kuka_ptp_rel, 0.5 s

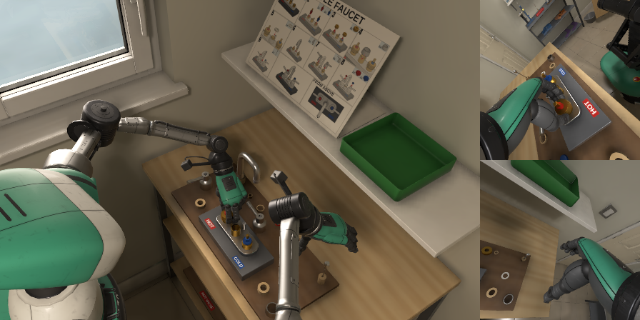R joints 101 17 -87 84 -117 82 -112, 570 27 327, 0 0 -100, 100 0 0, 96, tips 15 -12 123, 21 106 124, 4 106 125, -13 107 122, -28 104 102. L joints 79 72 -98 83 129 -61 -90, 443 349 86, 0 -1 -100, -13 99 -1, 29, tips 15 -25 124, 23 -69 125, 6 -68 125, -10 -43 56, -22 -42 51. Torso joints 302. Base. Camera 195 -479 1237, 22 65 -73, 95 -31 2

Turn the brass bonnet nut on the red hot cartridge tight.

R: PTP_REL {A1 -0.04, A2 0.06, A3 -0.03, A4 0.12, A5 -0.04, A6 -0.02, A7 0.08}
L: PTP_REL {A1 0.98, A2 -7.78, A3 -0.15, A4 -9.20, A5 -0.85, A6 -14.20, A7 -16.31}
L: GRIP(13.6)
